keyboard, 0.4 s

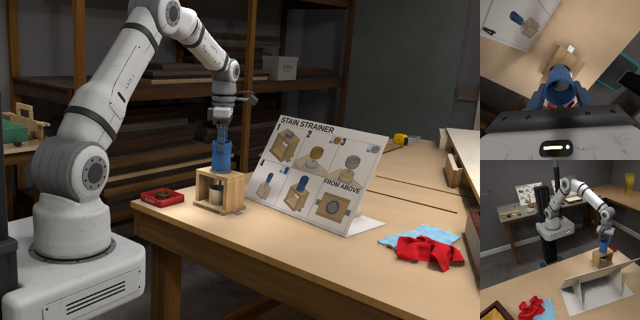R -37 315 1493, 0 100 0, -8 0 -100, 55. Camera 506, 1 23 97, 100 -5 0

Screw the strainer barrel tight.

> f1 i1 e49 x10
